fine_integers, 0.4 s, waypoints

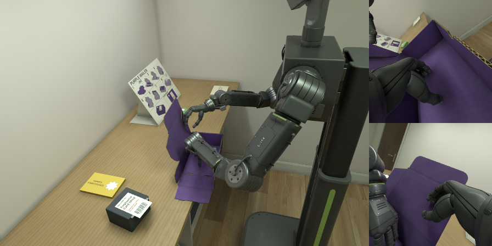R 502 -22 961, 31 54 -79, 78 33 53, 27, tips 12 20 104, 18 59 105, 3 60 106, -10 57 102, -23 61 92. L 441 49 815, 1 -1 -100, -24 97 -1, 60, tips 12 -3 104, 18 -76 105, 3 -77 105, -10 -76 102, -23 -77 91. Base. Camera 145 979 1629, 31 -79 -53, -94 -32 -7
50204,-2191,96120,-14994,-25554,-10262,2654,1241,2008,10414,1803,5863,10520,320,5980,10566,-1025,5710,10187,-2264,6109,9166,44084,4935,81453,-3760,31122,-110,6032,1243,-344,10437,1753,-7596,10541,327,-7674,10504,-1038,-7615,10240,-2305,-7735,9089,0,0,0

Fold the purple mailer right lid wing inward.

50523,-2077,96032,-15020,-25572,-10217,2619,1229,2000,10413,1724,5824,10512,320,5855,10559,-1119,6079,10258,-2270,6122,9167,43988,4940,80740,-3739,31176,-26,5984,1344,-776,10431,1754,-7553,10561,325,-8134,10627,-1040,-7600,10240,-2274,-7770,9079,7,-19,0
